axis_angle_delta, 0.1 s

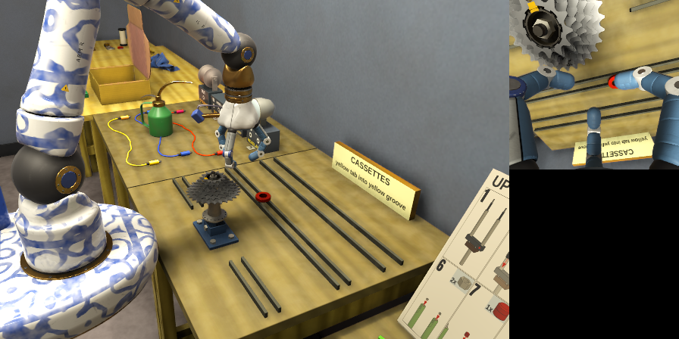R 451 84 164, -1 0 -100, 71 70 -1, 50, tips 0 -33 134, 29 17 134, -29 16 134. Base. Camera 75 -716 603, 41 78 -46, 89 -46 2

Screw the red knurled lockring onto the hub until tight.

position: 2.7 1.1 -2.4; rotation: 0.01 0.00 1.00 9.5; gripper: 5.1; thumb: 0.0 0.0 0.0; index: 0.0 0.0 0.0; middle: 0.0 0.0 0.0
base: 0.0 0.0 0.0
